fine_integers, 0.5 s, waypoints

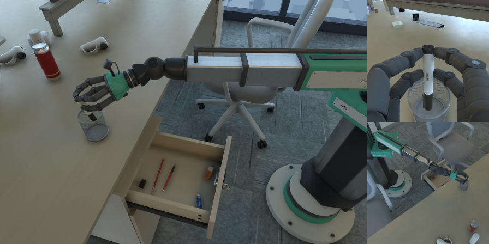R 959 -430 915, 97 -10 -20, -11 -99 0, 11, tips 18 -12 146, 18 15 146, -18 14 146, -18 -13 146. Camera 954 222 1428, -32 -60 -74, -88 48 -1
95858,-42972,91530,23767,-1260,19443,1101,1843,-1247,14589,1842,1454,14642,-1842,1383,14614,-1842,-1345,14602

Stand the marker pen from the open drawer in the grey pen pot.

96838,-43223,87874,25230,-1461,17516,0,1842,121,13930,1842,-455,13786,-1842,-406,13846,-1842,426,13837
